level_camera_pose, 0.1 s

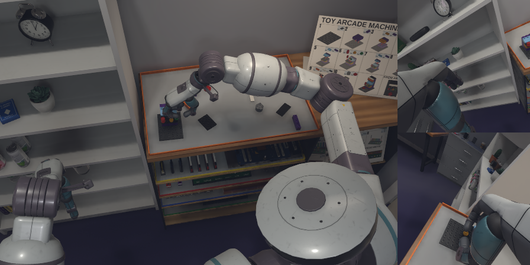R -67 1073 784, 3 100 -1, -100 3 -8, 5, tips 24 40 133, 27 77 135, 9 54 93. L -370 908 406, 0 100 0, 47 0 -88, 119, tips 21 14 152, 30 -130 154, 6 -130 154. Camera 1183, 0 83 55, 100 0 0
R483768446503600499400503492005t500500500i500500500m500500500 L407727351500600500547500412119t500500500i500500500m500500500

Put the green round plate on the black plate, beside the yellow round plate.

R482768449499600495400500509005t500500499m500500501 L407727352500600500547500412119
